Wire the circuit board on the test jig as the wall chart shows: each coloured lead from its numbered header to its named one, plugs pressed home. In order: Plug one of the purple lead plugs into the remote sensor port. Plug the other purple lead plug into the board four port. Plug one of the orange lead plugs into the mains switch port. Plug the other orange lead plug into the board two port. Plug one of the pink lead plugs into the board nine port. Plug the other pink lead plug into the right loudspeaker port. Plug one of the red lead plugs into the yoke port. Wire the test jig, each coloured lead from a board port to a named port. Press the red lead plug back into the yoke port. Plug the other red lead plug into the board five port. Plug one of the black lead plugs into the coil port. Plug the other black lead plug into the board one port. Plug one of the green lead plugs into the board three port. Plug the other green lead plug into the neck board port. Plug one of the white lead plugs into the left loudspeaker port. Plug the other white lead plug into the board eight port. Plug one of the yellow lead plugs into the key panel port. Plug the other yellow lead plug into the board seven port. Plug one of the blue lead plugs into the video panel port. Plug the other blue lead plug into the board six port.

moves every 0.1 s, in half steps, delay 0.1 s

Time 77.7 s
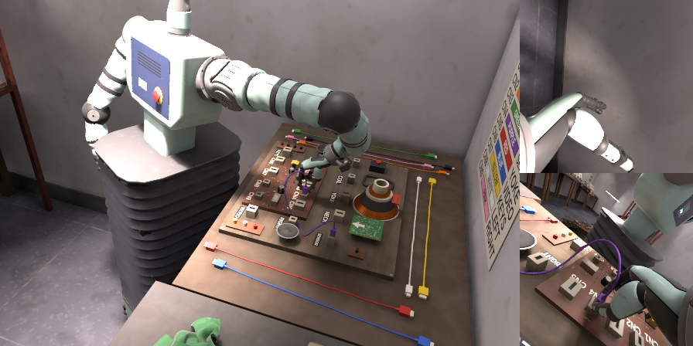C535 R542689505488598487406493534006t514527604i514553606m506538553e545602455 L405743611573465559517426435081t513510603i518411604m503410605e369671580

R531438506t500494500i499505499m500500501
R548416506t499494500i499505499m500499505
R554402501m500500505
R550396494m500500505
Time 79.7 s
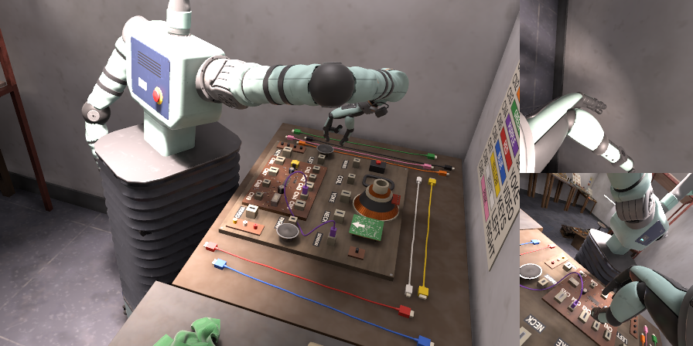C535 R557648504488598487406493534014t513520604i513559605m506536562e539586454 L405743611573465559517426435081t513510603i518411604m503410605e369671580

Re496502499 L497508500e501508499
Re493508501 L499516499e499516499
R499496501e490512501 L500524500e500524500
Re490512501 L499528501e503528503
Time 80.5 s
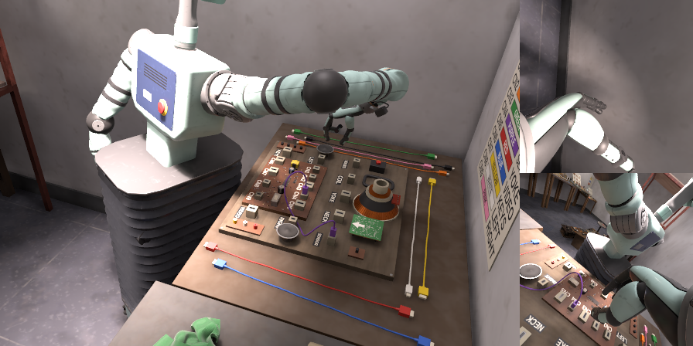C535 R557647504489599487406494534015t513520604i513559605m506536562e536591455 L405754611573466559517426435081t513510603i518411604m503410605e371683581

Re494512503 L500520500e506520503
R499498501 L500512503e504512501
Le501504501
L500498500
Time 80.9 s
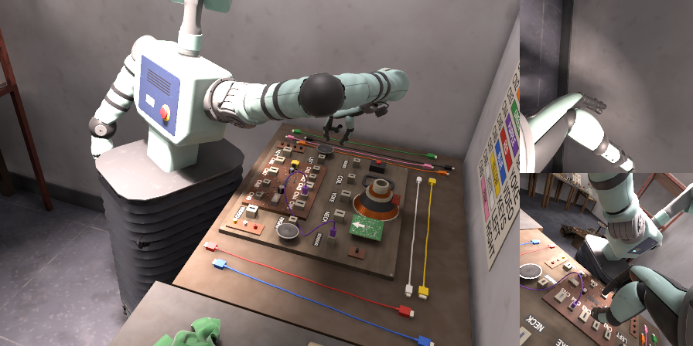C535 R557648504488598487406493534015t513520604i513559605m506536562e535593456 L405757611573465559517426435081t513510603i518411604m503410605e371686581

hold
hold
R508488506503506500500
R522478512506512497500
R551476523513524493500
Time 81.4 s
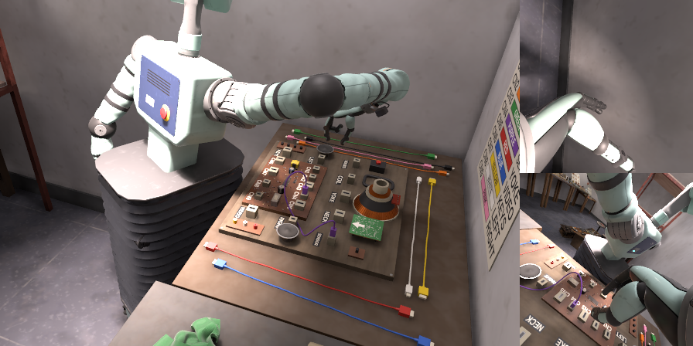C535 R559646505488599489407493537015t513520604i513559605m506536562e536594456 L405757611573465559517426435081t513510603i518411604m503410605e371686581

R577480534520536489500
R591486539520542486500
R596490544520542483500
R597496545520542480500
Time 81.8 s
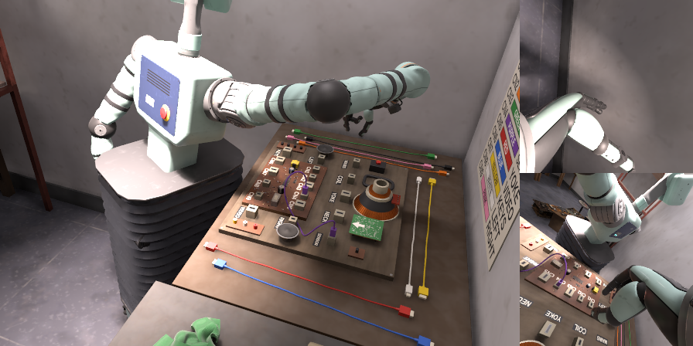C535 R577643513495600504420494559015t512520604i513559605m506536562e542599458 L405757611573465559517426435081t513510603i518411604m503410605e371686581

R598502547517544478500
R598506547514544478500
R598508547514544478500
R597512548513544476500
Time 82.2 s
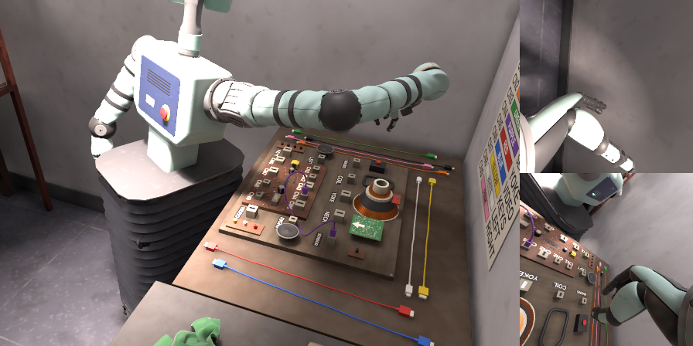C535 R597644522511598514439495579014t512520604i513559605m506536562e548605461 L405757611573465559517426435081t513510603i518411604m503410605e371686581

R596516547510544473500
R597520548509544472500
R594524548507542473500
R594532548505542473500
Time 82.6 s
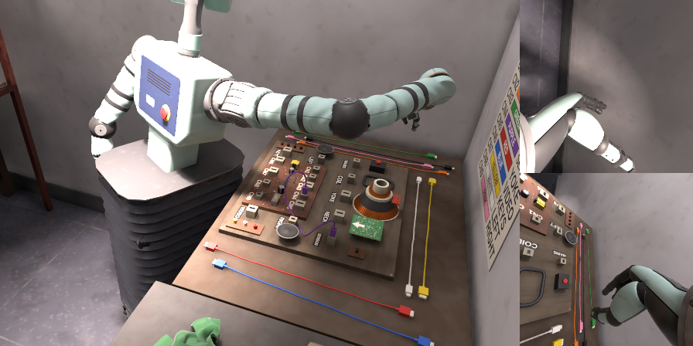C535 R622649533535593514470497595014t512520604i513559605m506536562e556614468 L405757611573465559517426435081t513510603i518411604m503410605e371686581

R593538547503544472500e531530540
R588546548500542472500
R586552548498540472500
R580562545496540473500
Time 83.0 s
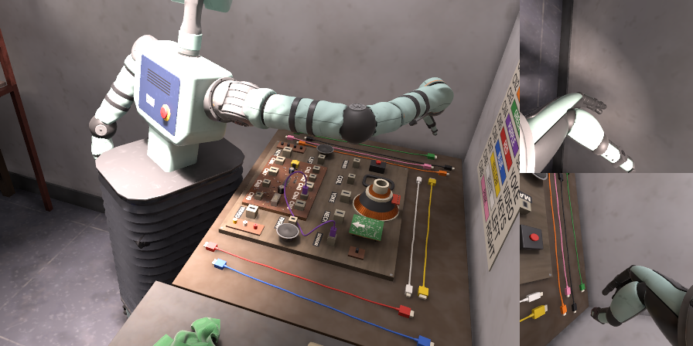C535 R643659543553585500501499600014t512520604i513559605m506536562e564622480 L405757611573465559517426435081t513510603i518411604m503410605e372686581

R573574541496538476500
R562586535495534477500
R546592528495528480500
R527584519496518484500
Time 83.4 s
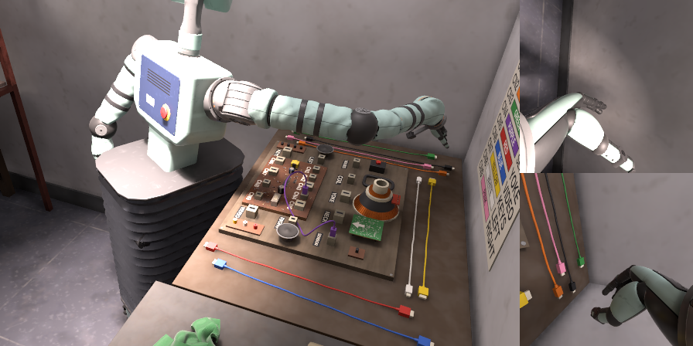C535 R659677550563575482527500596014t512520604i513559605m506536562e568633495 L405757611573466559517426435081t513510603i518411604m503410605e372686581

R513566510497510489500
R504540504
R499518501499502499500
R497504500
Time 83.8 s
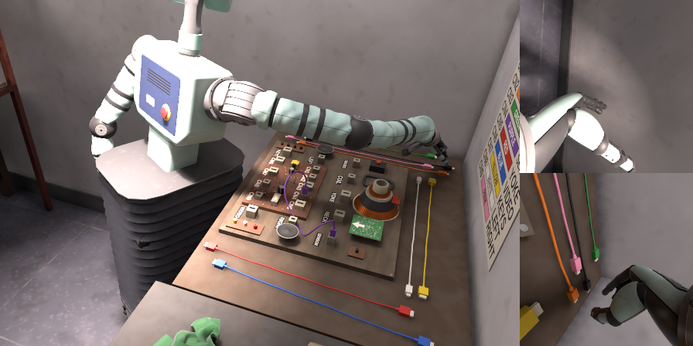C535 R662690552566571477534500594014t512520604i513559605m506536562e568640501 L405757611573465559517426435081t513510603i518411604m503410605e372686581

hold
hold
hold
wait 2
R496494499
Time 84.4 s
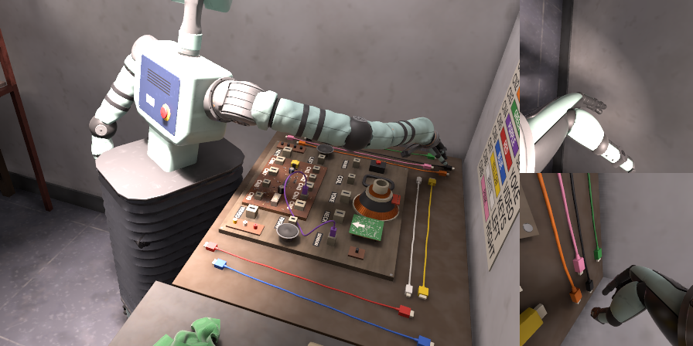C535 R662690552566571476534500594014t512520604i513559605m506536562e568640501 L405757611573465559517426435081t513510603i518411604m503410605e372686581

hold
hold
hold
R496522499500494497500
R496546499500490497500
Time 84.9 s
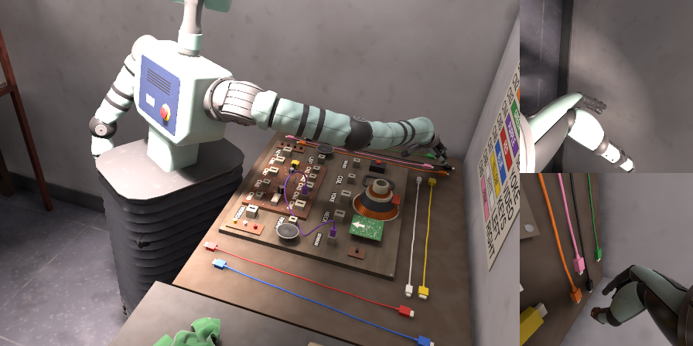C535 R662691552566571477533500594014t512520604i513559605m506536562e568641500 L405757611573465559517426435081t513510603i518411604m503410605e372686581

R497548497
R499538499500498500500
R497526500
R496512501
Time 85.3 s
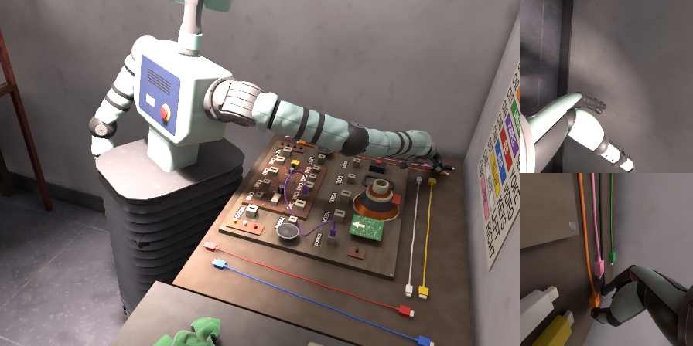C535 R662701551568571479529500596014t512520604i513559605m506536562e567646504 L405757611573465559517426435081t513510603i518411604m503410605e372686581

hold
R497498500i500500501
Rt502505500i501496500
Rt502511498i502490498m500500498
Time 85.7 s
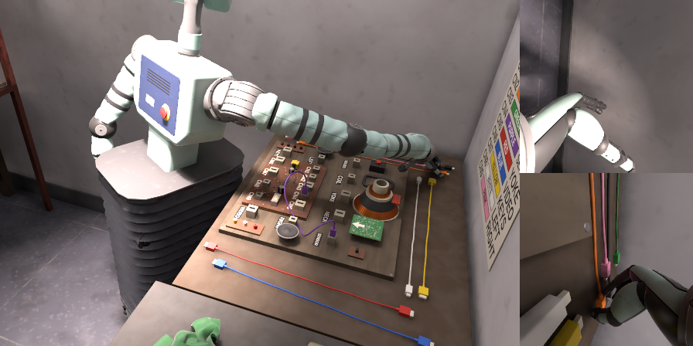C535 R662702551568571479529500596013t512521604i513558605m506536562e567647504 L405757611573465559517426435081t513510603i518411604m503410605e372686581

Rt502516496i502485496m500500497
Rt502514496i502486496
Rt501508498i501492498m500500497
R499488499t501508498i501492498
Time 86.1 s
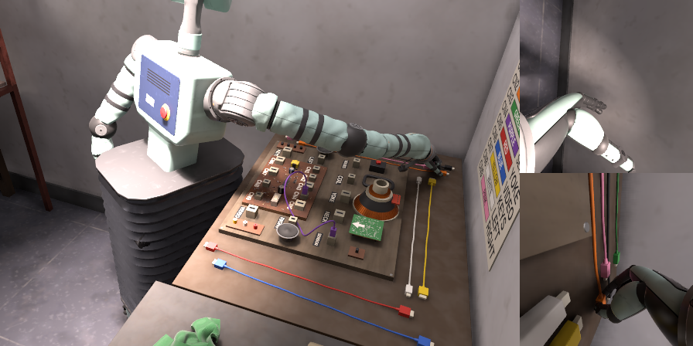C535 R662702552568571479529500596003t513529603i513552604m506536559e567647504 L405757611573465559517426435081t513510603i518411604m503410605e372686581

R499476499i501491498m500500497
R494454500500498500500t501505499i501494499
R490434498501496501500t500502500i500498500m500500497
R480416497501490507500t500503499i500497499e505446459
